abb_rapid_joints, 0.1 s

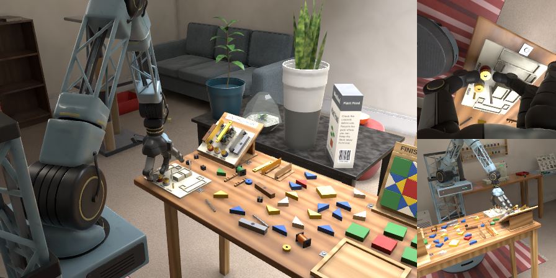R joints -29 37 7 115 -9 27 22, 548 333 27, 1 1 -100, 94 35 1, 24, tips 0 -25 158, 30 124 157, 0 22 160, -30 125 157. Torso joints 437. Base. Camera -212 -713 754, 64 65 -41, 71 -71 -2
MoveAbsJ [-29.0,36.9,6.5,115.5,-8.8,27.2,21.8], vmax, fine, tool0;
g_MoveTo 23.7;
Set_thumb [0.0,-24.7,157.9];
Set_index [30.3,124.3,157.3];
Set_middle [0.0,22.3,160.1];
Set_ring [-30.3,124.5,157.0];
Set_torso [437.0];
Set_base [0.0,0.0,0.0];

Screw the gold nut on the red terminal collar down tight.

MoveAbsJ [-26.5,36.4,9.3,117.5,-12.7,23.3,13.6], vmax, fine, tool0;
g_MoveTo 26.9;
Set_thumb [0.0,-26.4,157.9];
Set_middle [0.0,23.9,160.0];
Set_ring [-30.3,123.9,157.3];
Set_base [0.1,0.0,0.0];
